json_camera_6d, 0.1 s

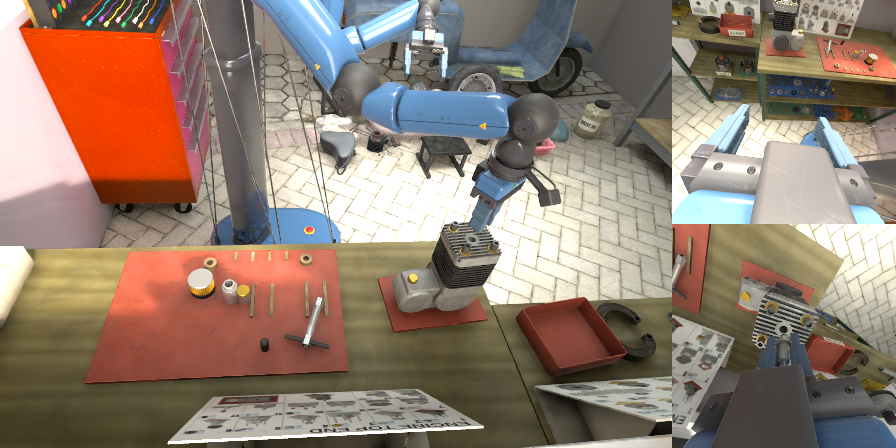R 280 -7 771, -8 69 72, 75 -44 50, 20. L 257 -434 1163, -8 98 -18, -100 -8 -3, 94. Base. Camera 803, 8 -68 -72
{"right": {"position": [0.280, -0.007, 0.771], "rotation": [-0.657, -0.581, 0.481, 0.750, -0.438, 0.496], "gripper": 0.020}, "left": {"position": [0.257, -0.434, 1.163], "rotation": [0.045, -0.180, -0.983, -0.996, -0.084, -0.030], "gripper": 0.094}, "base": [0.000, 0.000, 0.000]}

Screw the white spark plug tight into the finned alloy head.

{"right": {"position": [0.281, -0.007, 0.771], "rotation": [-0.662, -0.578, 0.477, 0.745, -0.442, 0.500], "gripper": 0.000}, "left": {"position": [0.257, -0.434, 1.163], "rotation": [0.045, -0.181, -0.982, -0.996, -0.084, -0.030], "gripper": 0.094}, "base": [0.000, 0.000, 0.000]}
